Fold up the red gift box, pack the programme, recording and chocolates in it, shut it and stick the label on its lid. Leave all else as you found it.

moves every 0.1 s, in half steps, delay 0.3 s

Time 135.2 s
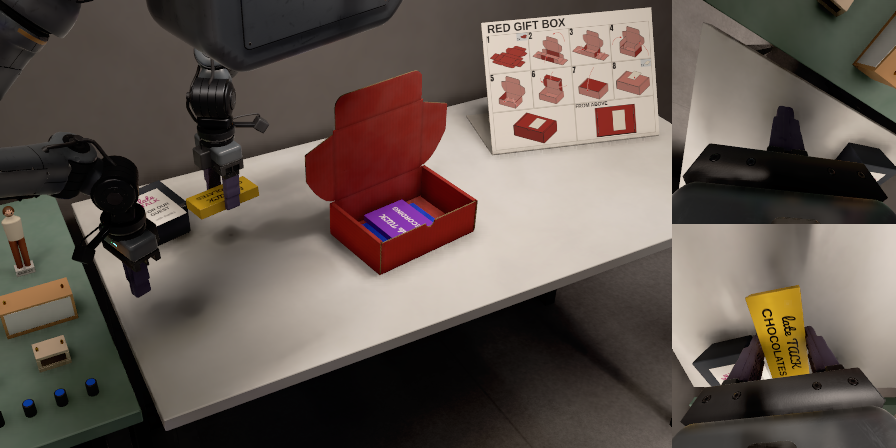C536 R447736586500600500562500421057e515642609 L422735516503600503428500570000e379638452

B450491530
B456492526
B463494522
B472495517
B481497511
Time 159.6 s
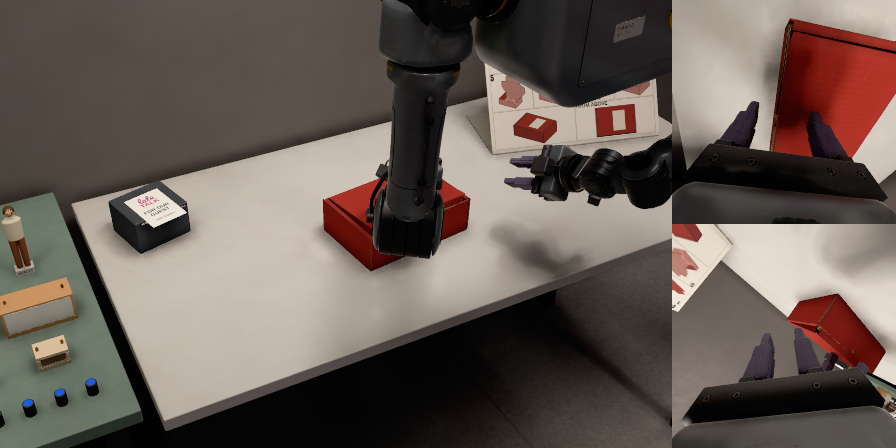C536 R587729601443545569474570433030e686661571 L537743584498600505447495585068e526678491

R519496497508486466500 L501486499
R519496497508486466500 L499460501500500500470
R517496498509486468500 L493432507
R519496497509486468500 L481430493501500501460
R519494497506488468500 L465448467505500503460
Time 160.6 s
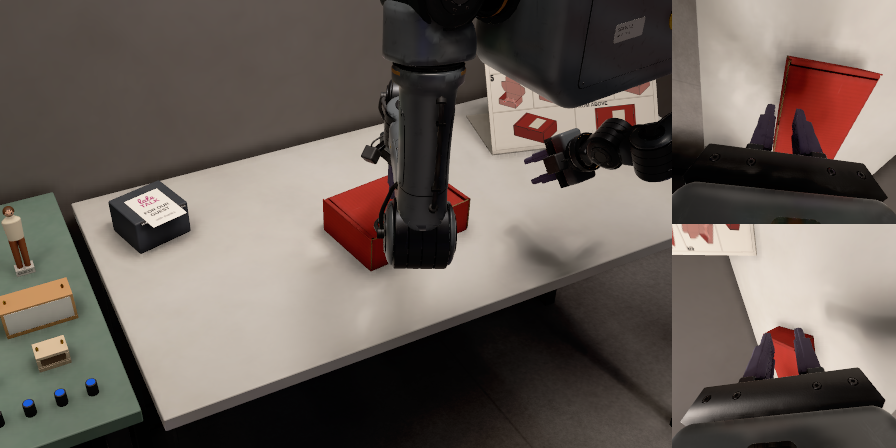C536 R596726599459565564534576445030e691656576 L529728575498600506447494584026e529678484

L481492479
R501498501501500499500
L501500501
hold
B501503503
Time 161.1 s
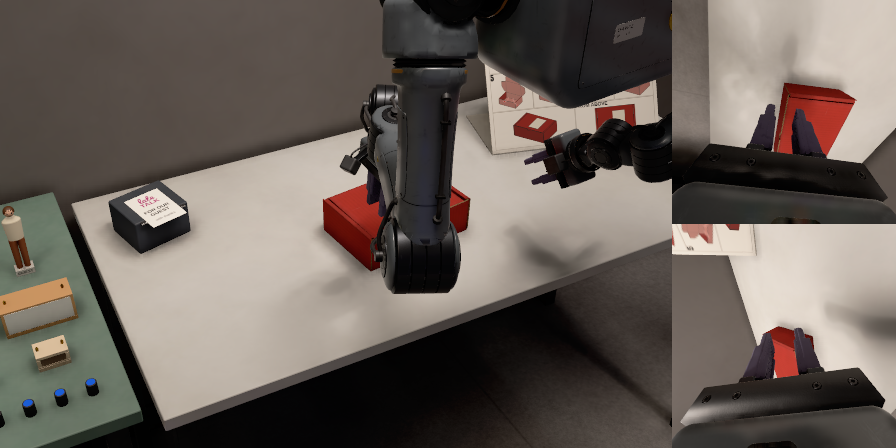C536 R596726599459565564534576445030e691656576 L520722563494599513447486584026e528674466

B503509512
B505518525
B508528538
B510536549
B512543558
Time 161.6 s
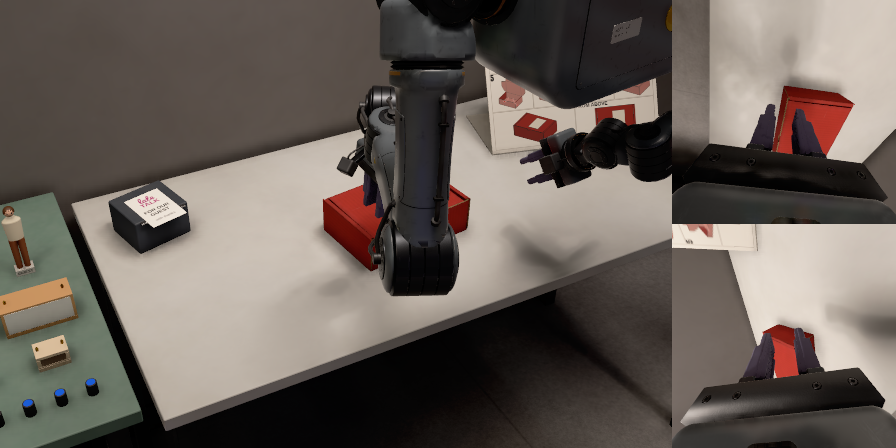C536 R592726599457565563536576446030e688656577 L517722561493599512445486582026e527674465

B513548565
B513552570
L499500499 B514554573
B514553573
B513552571
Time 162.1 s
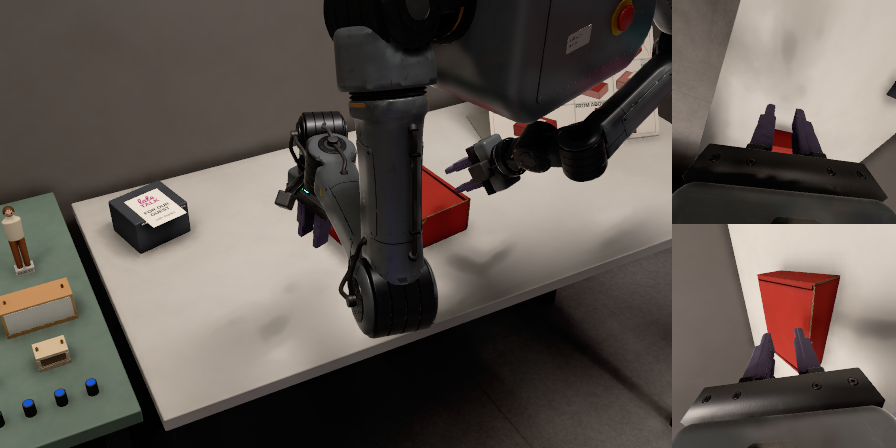C536 R552726590445564553547576455030e654656588 L487722537491599511428486568026e518674447

B512549566
B511543559
B510536551
B508529540
B506520528
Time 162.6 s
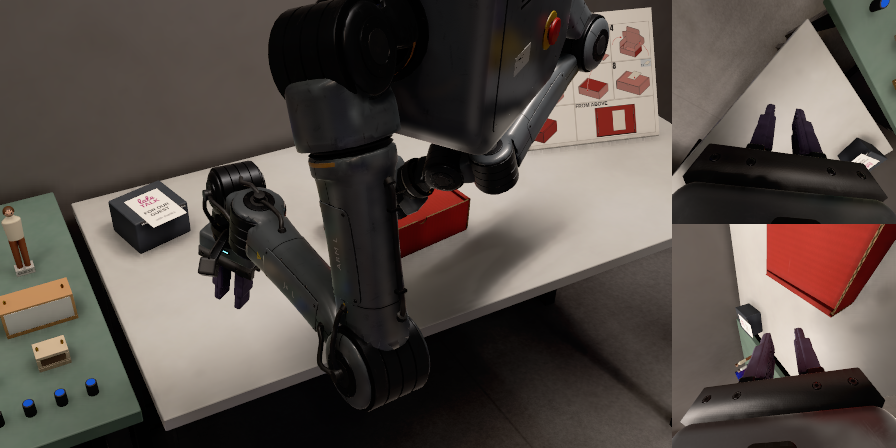C536 R506726566433564536557576469030e604656593 L458722497488599508413486547026e513674419

B504511515
hold
hold
hold
hold
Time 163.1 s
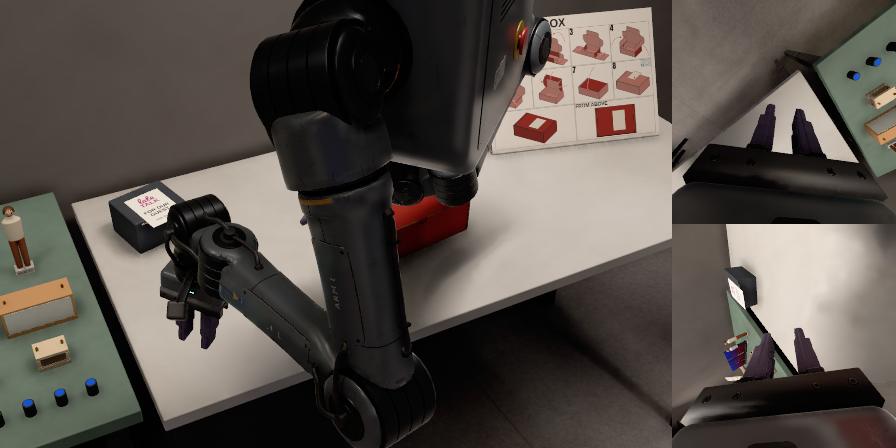C536 R489726553429565528560576476030e580656590 L449722479487599506408486536026e513674406

hold
R451510520503510503500
R400520541507522507500
R377522545506526510500
R384524544505524509500
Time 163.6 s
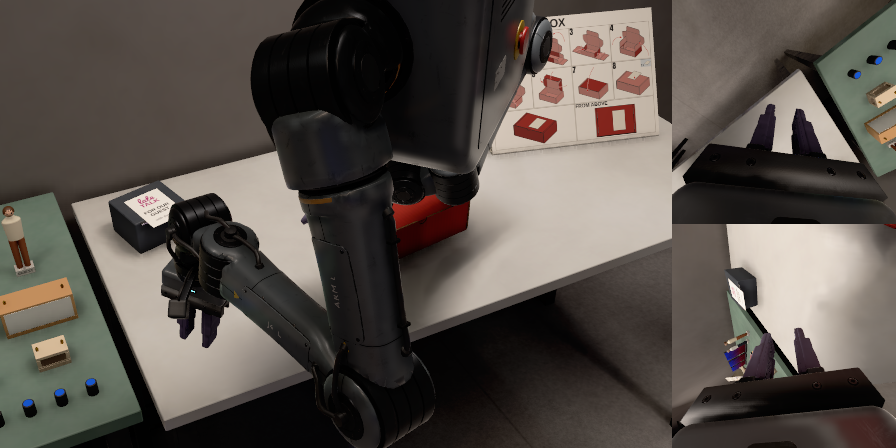C536 R489727554429564529560576476030e580656590 L449722480487599506408486536026e512674406

R390524544507524507500e415546452
R387522544507526507500e404542449
R384520544505526509500
R388522543505524509500
R395522542507522507500
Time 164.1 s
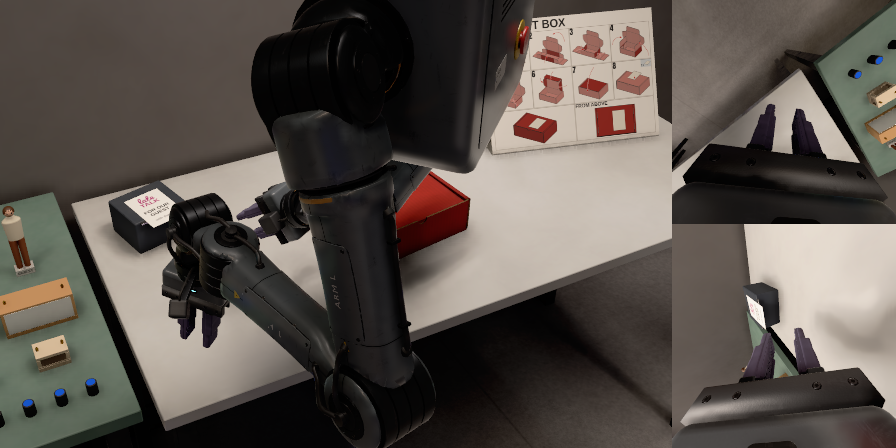C536 R456734566433556549546583468030e561670577 L449722480487599506408486536026e512674405

R406520538507520507500
R438512523504514504500
R474504510
R498502504500502500500
hold
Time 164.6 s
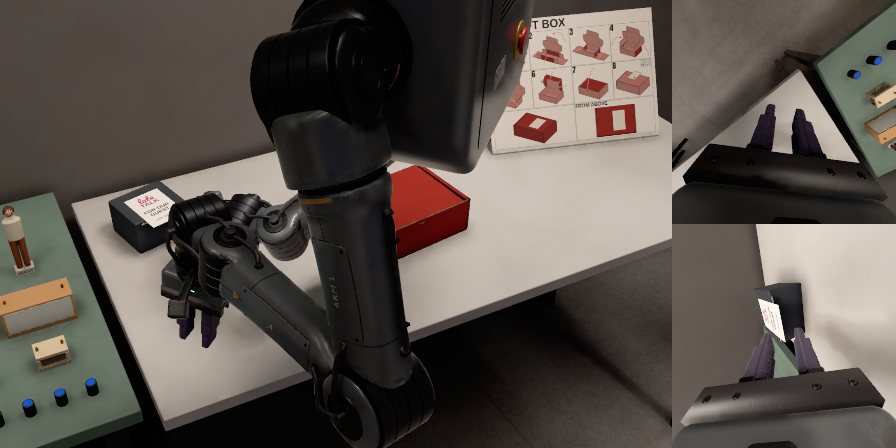C536 R427739577442547566532588465030e532676560 L449722479487599506408486536026e512674405

hold
hold
hold
hold
L501500501
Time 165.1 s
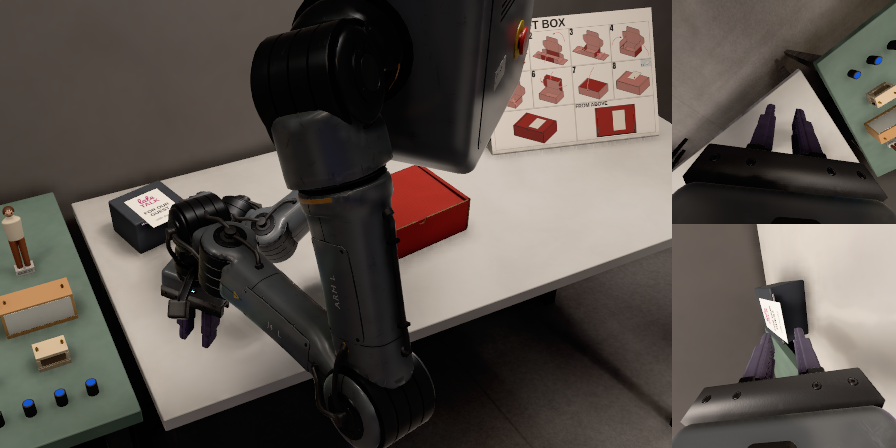C536 R426739578443547567531588464030e528676557 L449722480487599506408486536026e512674406

R501500501
L501500501
hold
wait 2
R486518520500498500500
R472534541
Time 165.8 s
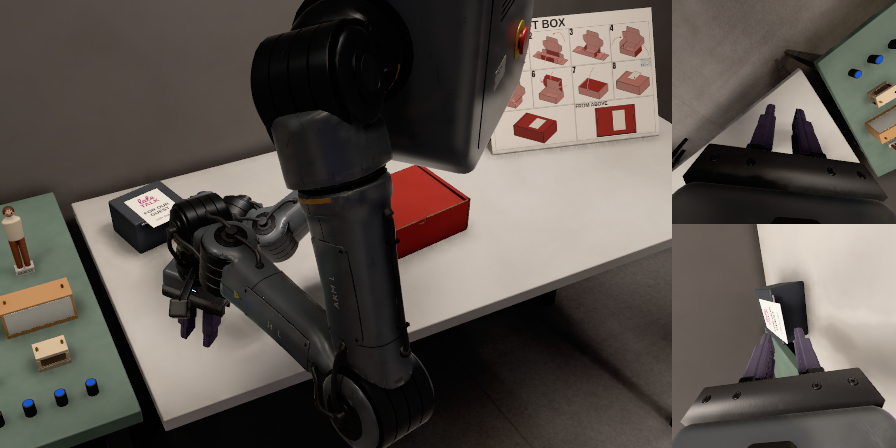C536 R426739578443547567531588464030e528676558 L449722480487599506408486536026e512674405

R464526547
R465510539
R474500531
R483496520499498499493
R492494509
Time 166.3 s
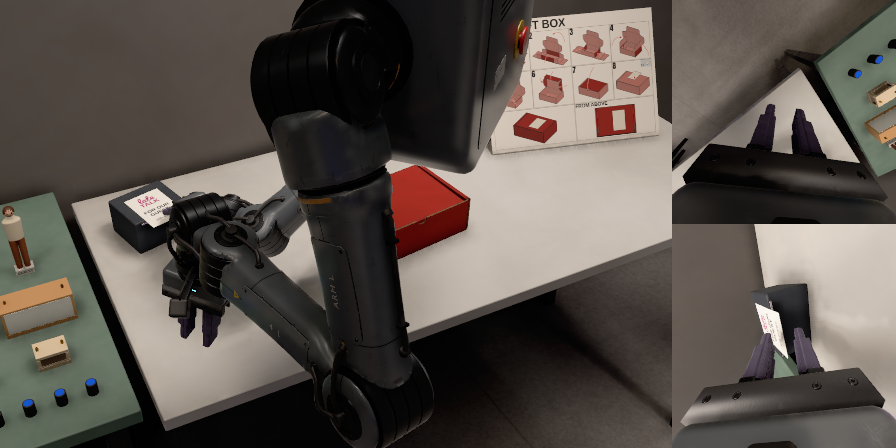C536 R420745586442547567531588465030e523675558 L449722480487599506408486536026e512674405

R500492503500500500500
R500494500
R500496500
hold
hold
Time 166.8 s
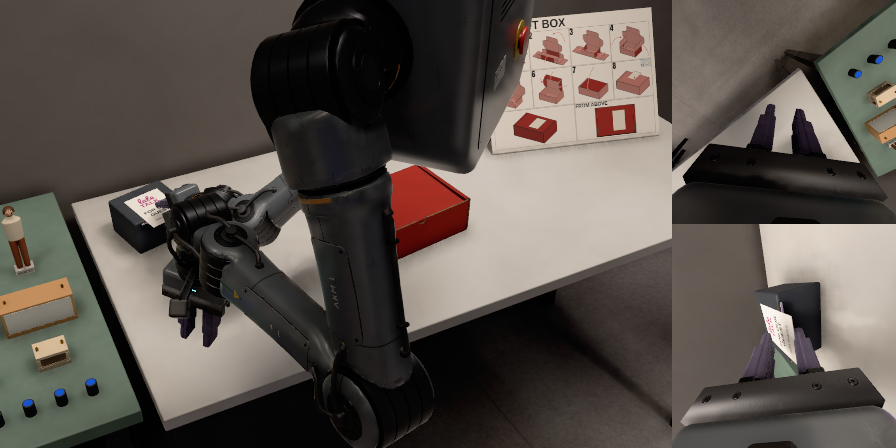C536 R417743590442548566532588464030e521674560 L449722480487599506408486536026e512674405

R500500500500500500493
hold
R500500500500500500493
hold
R500500500500500500496
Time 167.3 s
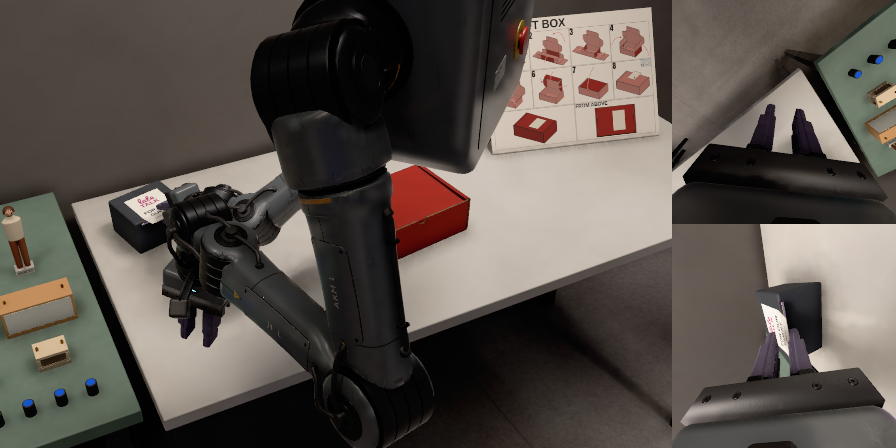C536 R417743590442547566532588465018e521674560 L449722480487599506408486536026e512674405

hold
R500500500500500500497
R501494499
R502488496500500500500
R508468491
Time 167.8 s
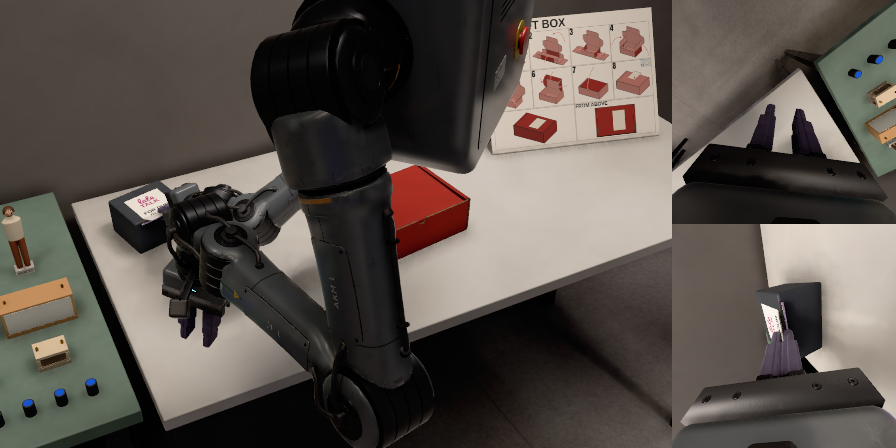C536 R416743590442547566531588465001e521674560 L449722480487599506408486536026e512674405

R515444481e528500529
R524430473
R535430461
R534448460
R521472476
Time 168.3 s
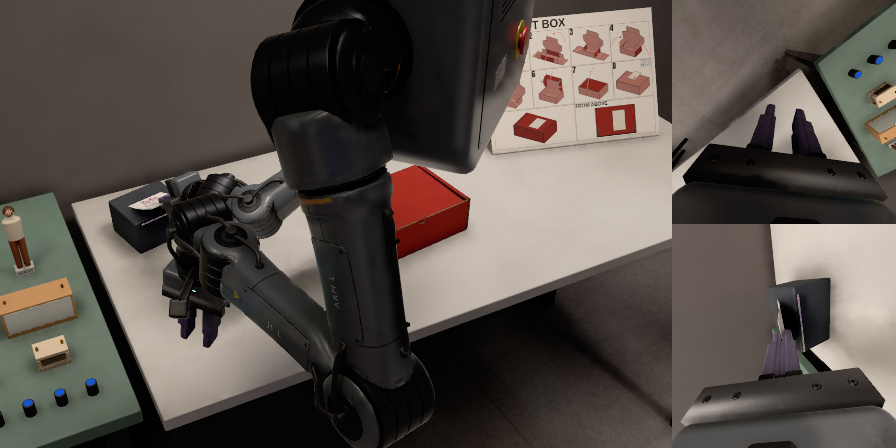C536 R419733587442547566531588465000e525674564 L450722480487599506408486536026e512674405

R506488492
hold
R500500500
hold
hold
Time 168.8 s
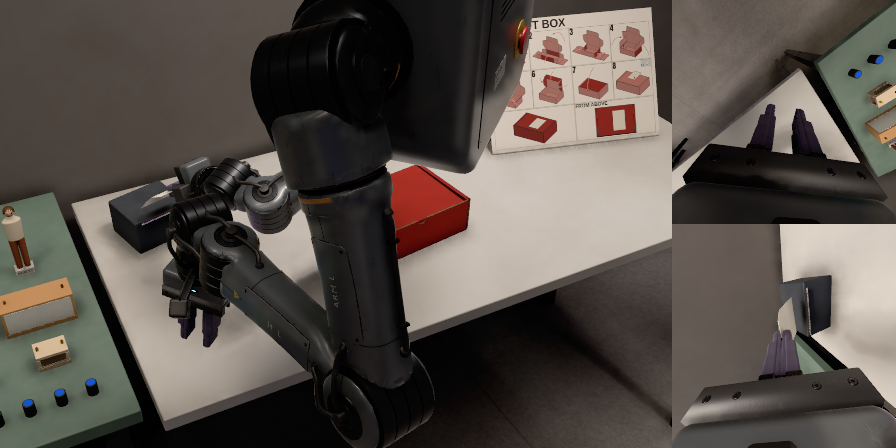C536 R425723581442547566531588464000e531675566 L449722480487599506408486536026e512674405

B500499498
B501496491
B501492481
B502489471
B503485462
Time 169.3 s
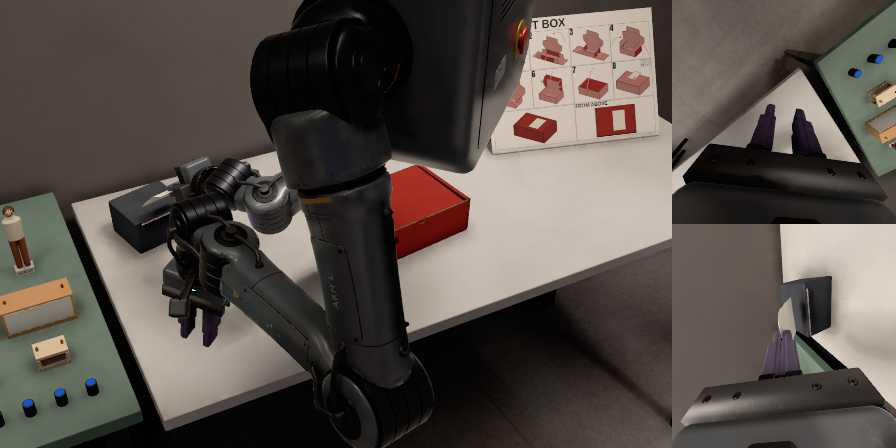C536 R425723581442547566531588464000e531675566 L449722480487599506408486537026e512674406

B504482454
B504479446
B504476439
B505474433
B505472429
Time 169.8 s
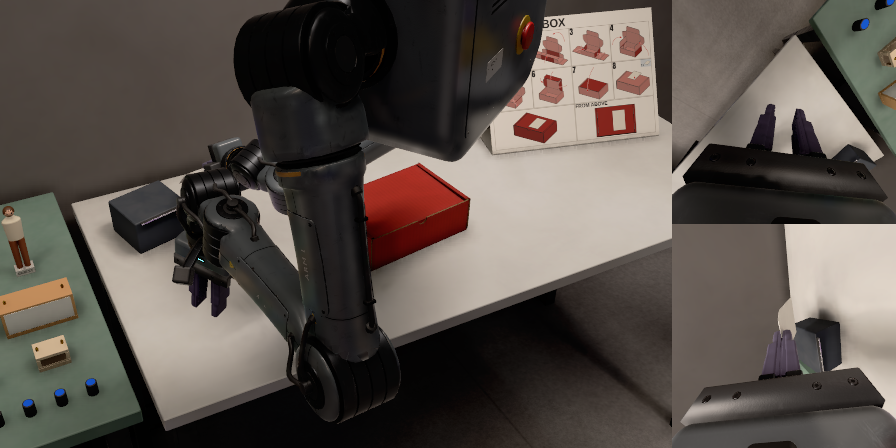C536 R442723603452547574526588460000e543675572 L452722500488599508414486549026e504674415

B505471425
B505470423
B505470422
B505469422
B505470424
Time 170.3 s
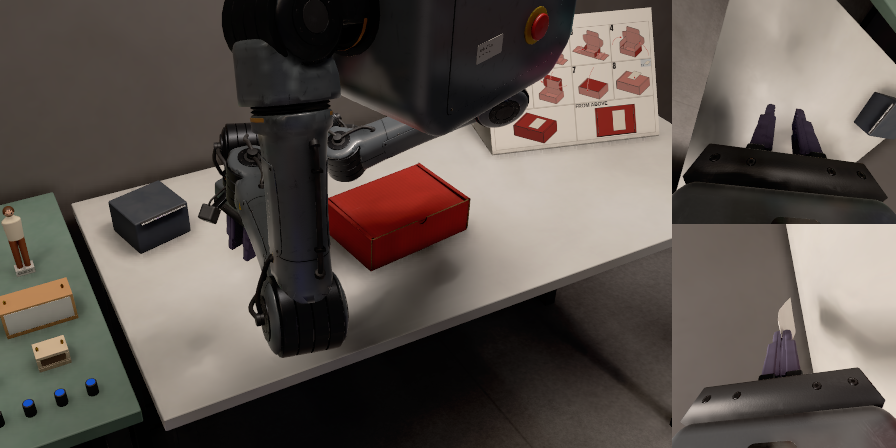C536 R482723638474547584514588455000e570675580 L463722535491599511431486571026e491674439

B505471427
B504473431
B504475436
B504477442
B504480449
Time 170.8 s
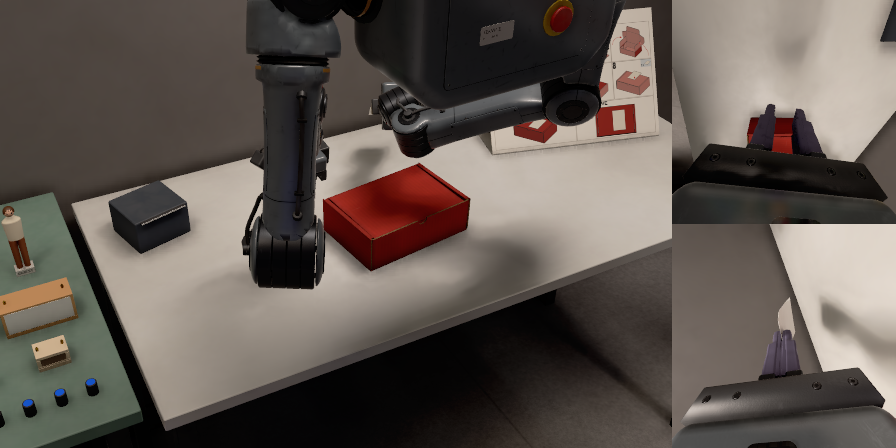C536 R534723661499547588500588453000e602675581 L487722569494599513454486588026e485674469

B503484457
B503487465
B502490475
B501494485
B500498494
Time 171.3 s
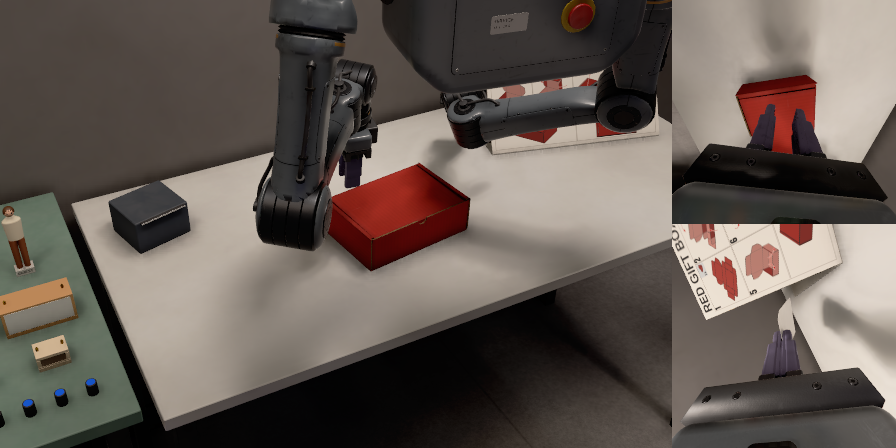C536 R573723668517547586491588454000e624675575 L508722587497599514473486595026e486674490

hold
hold
hold
hold
R474500462500486500500 L502502506497494500504
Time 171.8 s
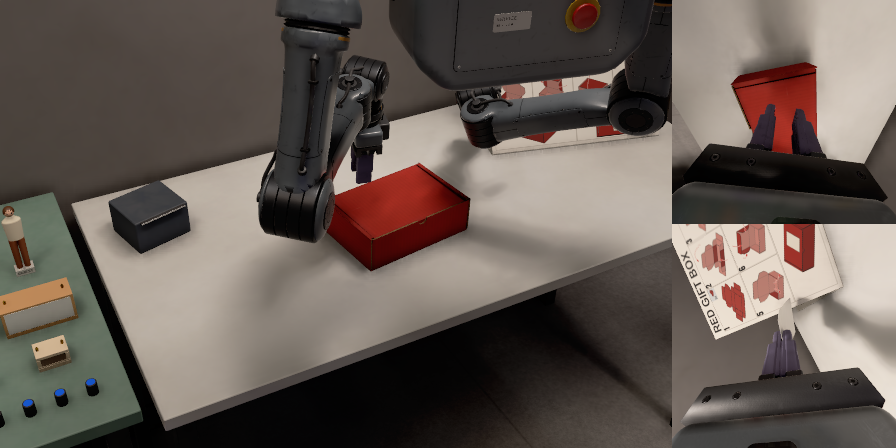C536 R580723668521547586489588454000e630675572 L512722589498599514477486596026e487674496

R447500424500474500500 L506504513496488498500
R442504410500470500500 L509504516496488498500
R440502414500470500500 L508504515496488498500
R440500414500470500500 L507502517496486498500
R440500411500468500500 L506504516495486497500
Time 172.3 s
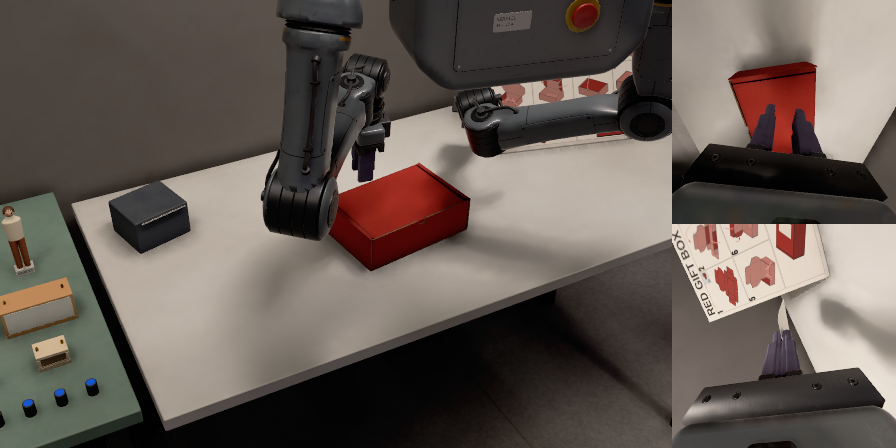C536 R573723657509547588495588453000e632675569 L513723591498599512471488595027e488675498

R440502411500468500500e521498481 L506504516495488497500
R440502411500470500500e515498484 L507504517496488498500
R439500413501470501500 L507504517496486498500
R440502411500470500500 L506504516496486498500
R442502410500470500500 L508504515496488498500
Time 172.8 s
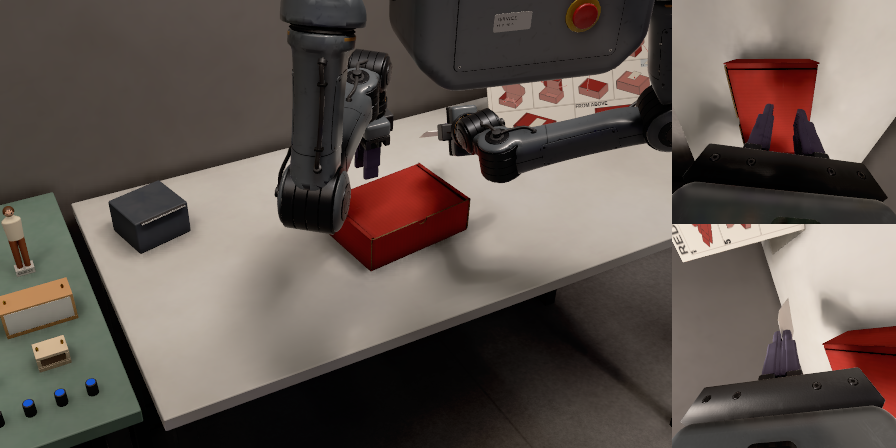C536 R557724632484548586509588453000e639676560 L515724596499600507459493591030e493677504

R440500411500468500500 L509504516496488498500
R444500416500470500500 L506504516496488498500
R452500425500474500500 L505504514496488498500
R468500451500484500500 L504502510496492498500
R484502476500492500500e500500506
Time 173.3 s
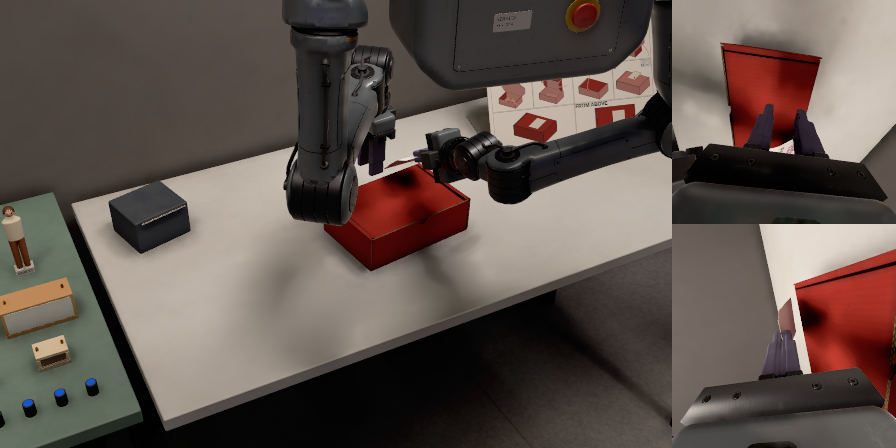C536 R540724607459547578522588458000e641676555 L517725601500600503448498586030e496678511

hold
R500500500
hold
hold
hold
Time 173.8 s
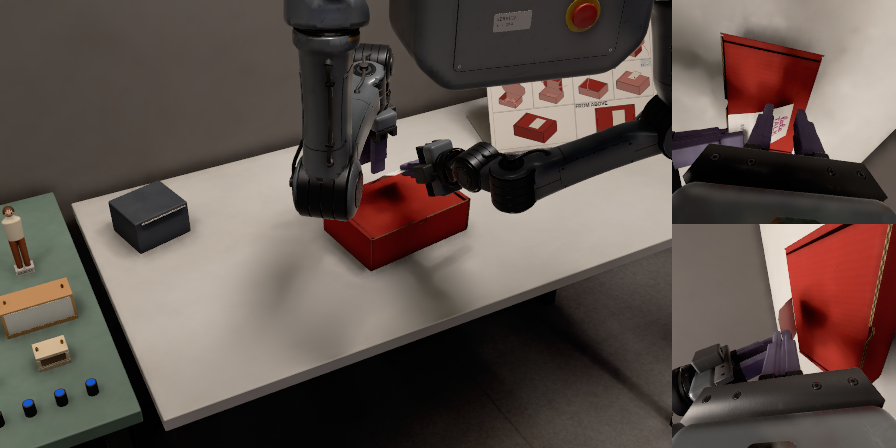C536 R534724598451547573527588461000e640676554 L518726602501600500444500583030e498678514

hold
R499500501
hold
R499500501
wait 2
R500516500 L511508506500500500496
R499534499 L523516514
R503536495 L529518517
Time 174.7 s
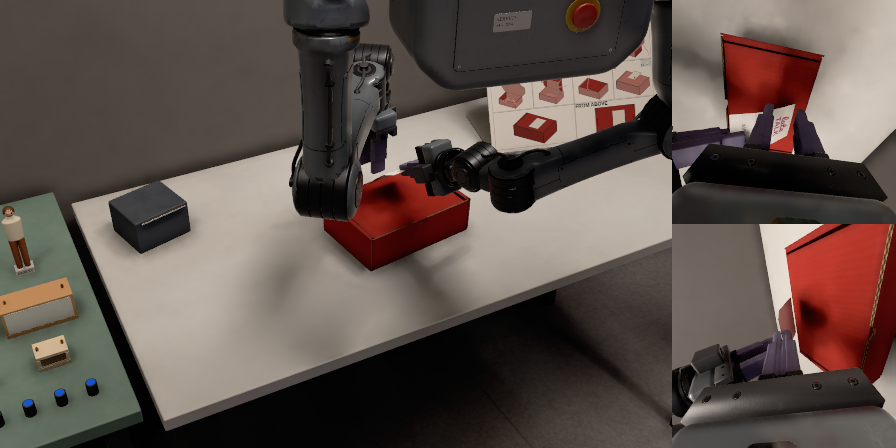C536 R534724598451547573527588461000e640676554 L518726602501600500444500583030e498678514

R506530489 L530518516
R507528486 L530518516
R508528488 L528522513
R508530491 L515536508
R505530493 L504552502
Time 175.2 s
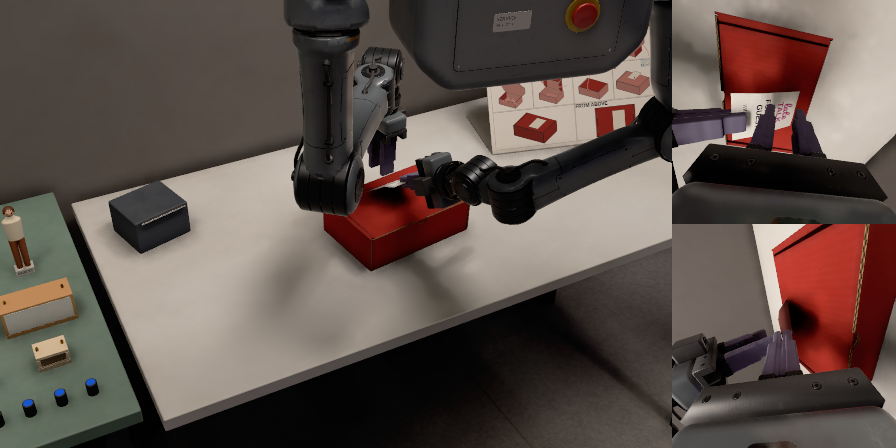C536 R535731597451547573527588461000e639676553 L523730606501600500444500583026e498679518

R503526495 L500548500
R500520497 L500536500
R500512500 L500524500
L500516500
R500500500 L500512500
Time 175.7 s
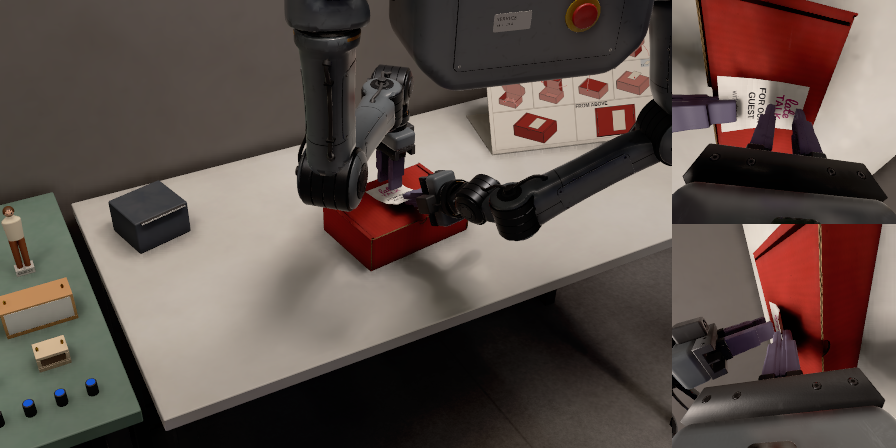C536 R536739594451547573527588461000e638677550 L527740608501600500444500583026e500679521

R500500500500500500512 L500510500
L500510500
R500496500
hold
hold
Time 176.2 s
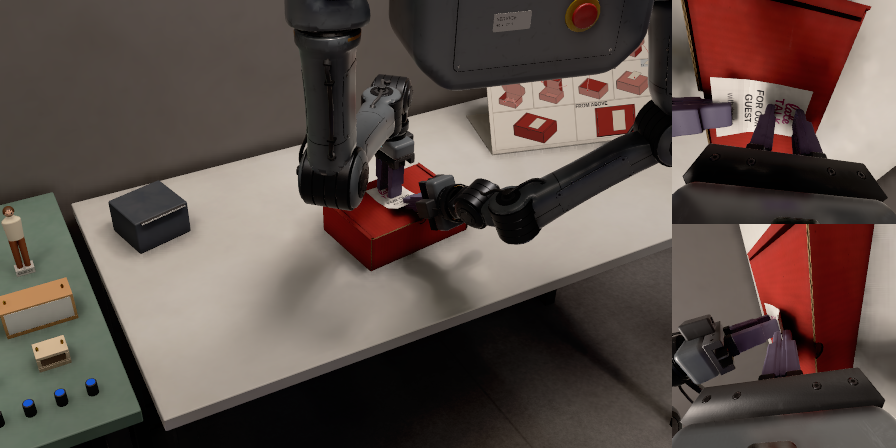C536 R536741594451548573527588461000e637677550 L527744608501600500444501583027e500679522

hold
R503500497
R507498493
R511496485
R517492474
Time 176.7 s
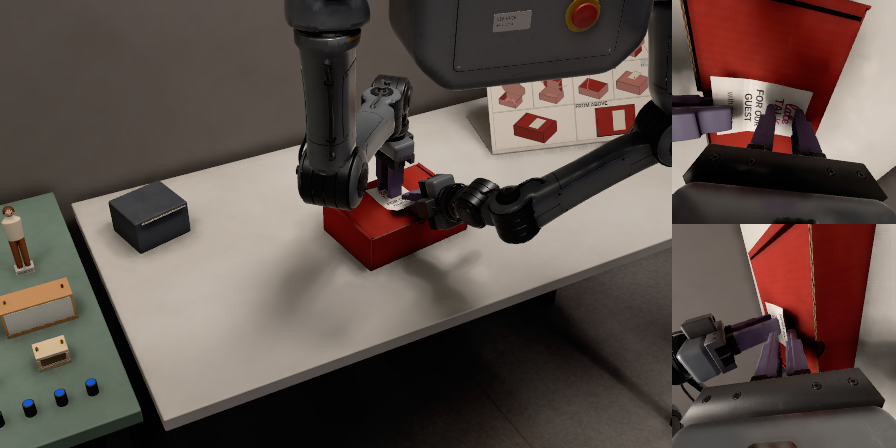C536 R536740594451547573526588461012e637677550 L527744608501600500444500583026e500679522

R525486462 L501506499
R539474444 L503494497
R554462434500500500540e551484479 L506482492
R574458456500500500540 L522480467
R588462491500500500540 L536490444
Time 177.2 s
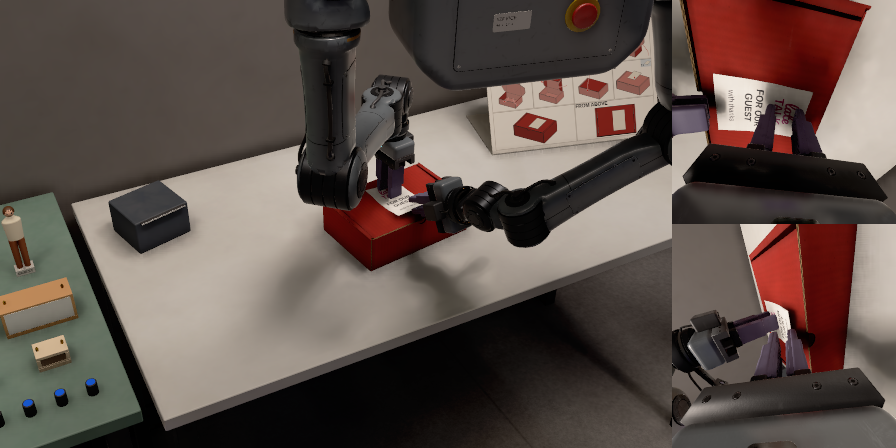C536 R540738588451547573527588461012e641676547 L527744608501600500444500583026e500679522

R587474508500500500540 L531506454
R573486510501500501540 L517516477
R539494508501500501535 L505516493
R511500504 L500512497
L499510499
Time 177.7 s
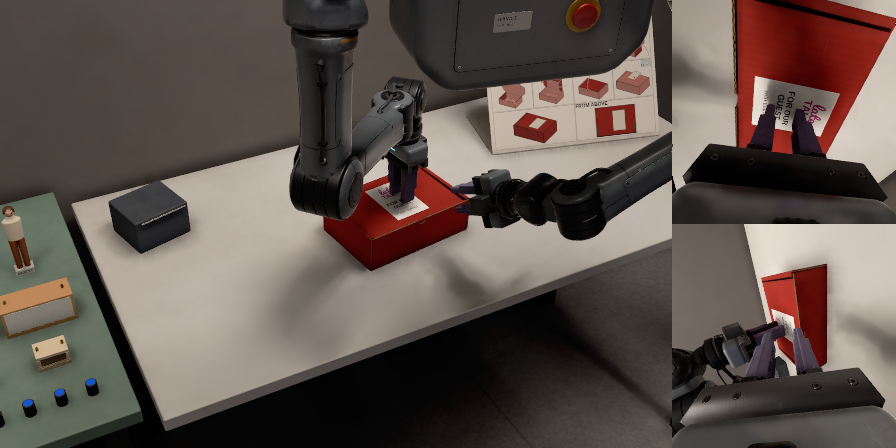C536 R560729580451548573527588460035e660668547 L533742599501600500444500583026e497679516

hold
L500494500
L499478501500498500540
R500500500 L490442498500498500540
L479412492500500500540
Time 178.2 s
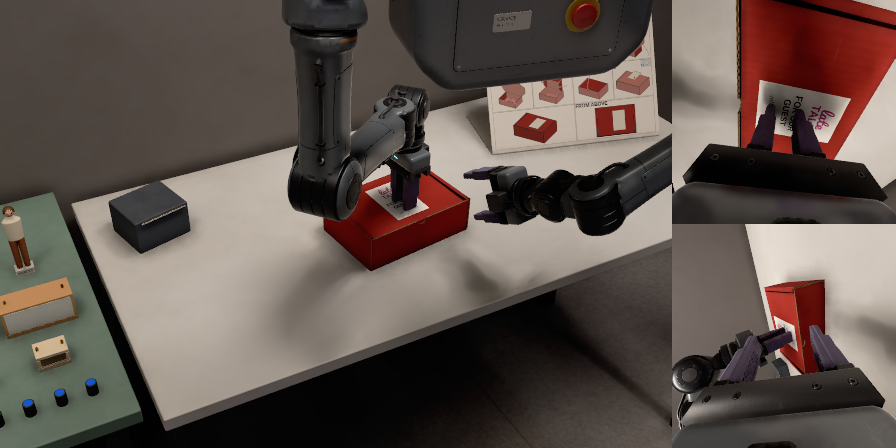C536 R565728581451547573526588461070e664666548 L534745598501600500444500583026e497678515

L462410478500502500540
L448422466500500500540
L452446467499500501534
L466470477
L482486489
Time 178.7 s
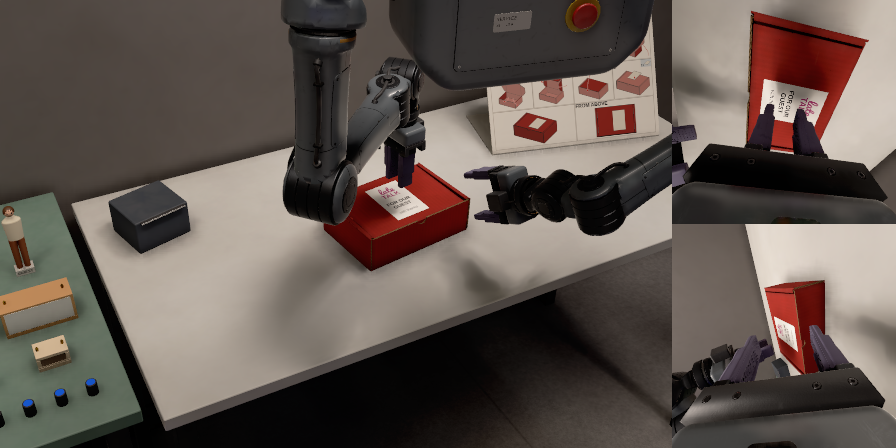C536 R565728581451547573526588461070e664666548 L529728595501600501444500583036e495678511

hold
L500500500500500500500
hold
hold
hold
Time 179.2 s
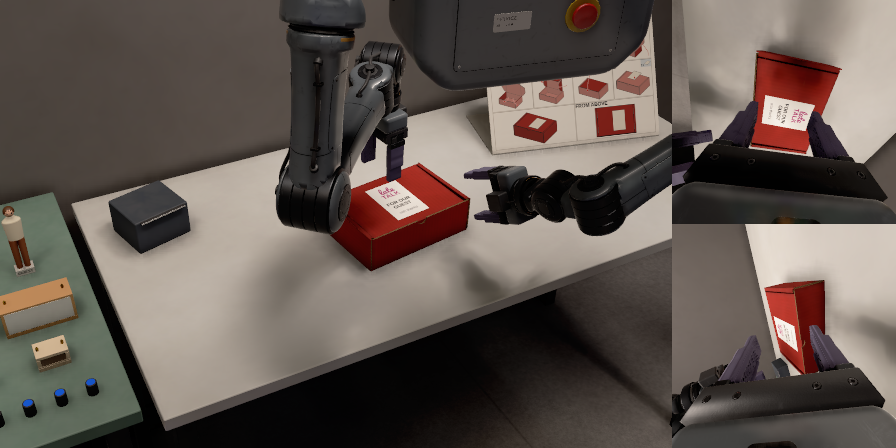C536 R565728581451547573526588461070e664666548 L521719590500600500444500583070e493677505

hold
hold
hold
hold
hold
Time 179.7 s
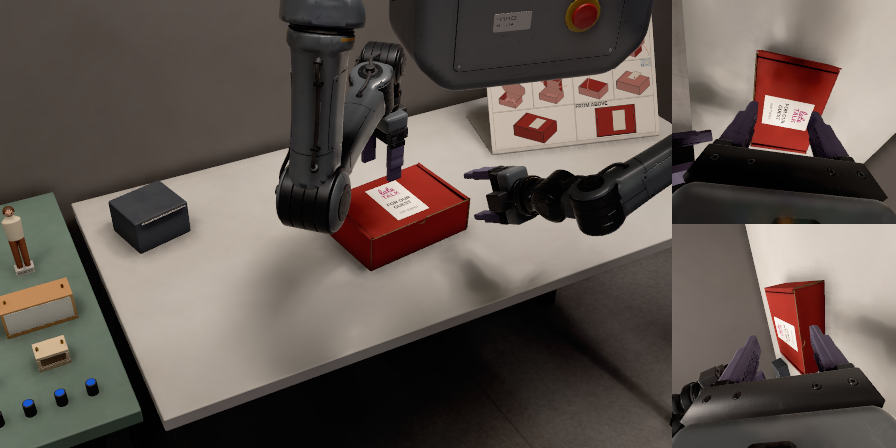C536 R565728581451547573527588461070e664666548 L522719590501600500444500583070e493677505

hold
hold
hold
hold
hold
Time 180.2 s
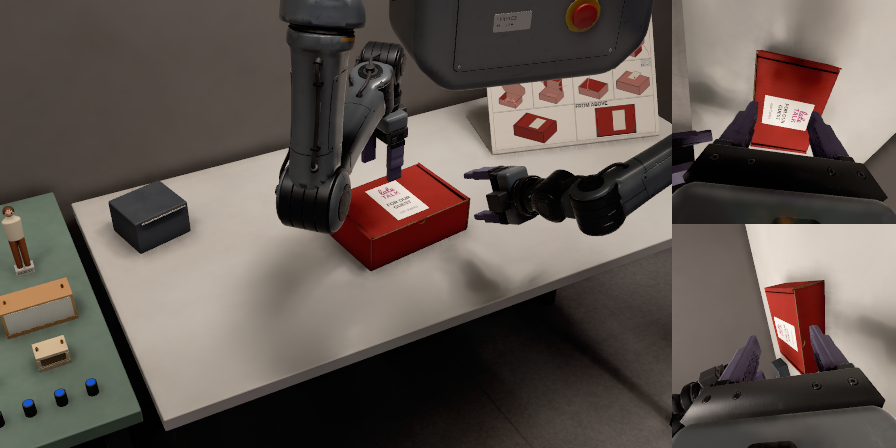C536 R565728581451547573527588461070e664666548 L522719590501600500444500583070e493677505

done
